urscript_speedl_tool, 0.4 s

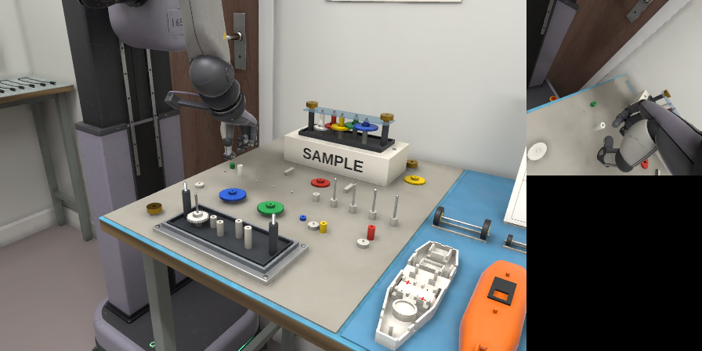R -50 291 756, -1 100 0, 46 0 89, 10, tips 14 23 90, 15 53 90, 5 37 61, -8 34 54. Base. Camera 342, 0 40 92, 100 0 0

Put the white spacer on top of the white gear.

speedl(in_tool([0.005, 0.017, 0.025, 0.00, 0.00, 0.00]), a=5)
rq_move(220)
set_thumb([0.000, 0.004, 0.002])
set_index([-0.001, 0.004, 0.000])
set_middle([0.002, 0.000, 0.000])
set_ring([0.000, 0.002, 0.000])
set_base([0.000, 0.000, 0.000])
